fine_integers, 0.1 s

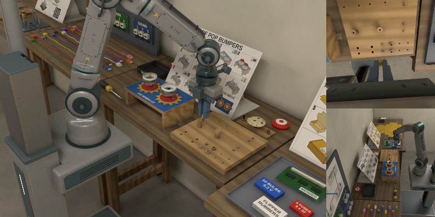R 339 -304 135, 0 0 -100, -2 -100 0, 9. Base. Camera -474 -1010 821, 56 63 -53, 75 -66 1
33899,-30356,13467,31389,-238,-4,885,0,0,0

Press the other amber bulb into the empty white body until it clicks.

35241,-25494,14961,31418,-221,-35,20,-2,5,2
